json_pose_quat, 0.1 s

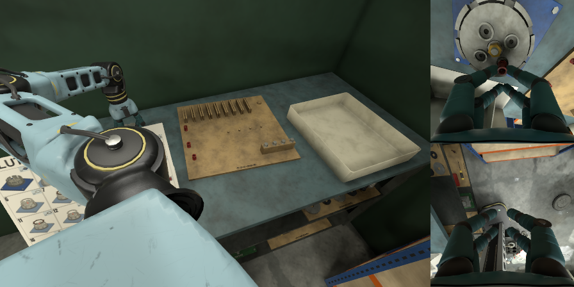R 434 -259 274, 0 0 -100, -30 -96 0, 15, tips 19 -16 131, 19 15 131, -19 16 131, -19 -16 131. L 109 661 112, 1 -17 -99, 99 11 0, 10, tips 19 13 130, 19 -13 131, -19 -3 131, -19 7 130. Base. Head 58 49. Camera 92 68 640, 34 56 -75, 85 -52 0
{"right": {"position": [0.434, -0.259, 0.274], "rotation": [0.001, 0.989, -0.150, 0.002], "gripper": 0.015, "thumb": [0.019, -0.016, 0.131], "index": [0.019, 0.015, 0.131], "middle": [-0.019, 0.016, 0.131], "ring": [-0.019, -0.016, 0.131]}, "left": {"position": [0.109, 0.661, 0.112], "rotation": [0.062, 0.666, 0.741, -0.059], "gripper": 0.010, "thumb": [0.019, 0.013, 0.130], "index": [0.019, -0.013, 0.131], "middle": [-0.019, -0.003, 0.131], "ring": [-0.019, 0.007, 0.130]}, "base": [0.000, 0.000, 0.000], "head": [1.020, 0.850]}

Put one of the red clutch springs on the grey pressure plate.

{"right": {"thumb": [0.019, -0.016, 0.130], "ring": [-0.019, -0.015, 0.130]}, "left": {"position": [0.109, 0.660, 0.105], "rotation": [0.062, 0.666, 0.741, -0.058], "gripper": 0.000, "thumb": [0.019, 0.005, 0.127], "index": [0.019, 0.002, 0.125], "middle": [-0.019, 0.012, 0.122], "ring": [-0.019, -0.007, 0.123]}, "head": [1.019, 0.850]}
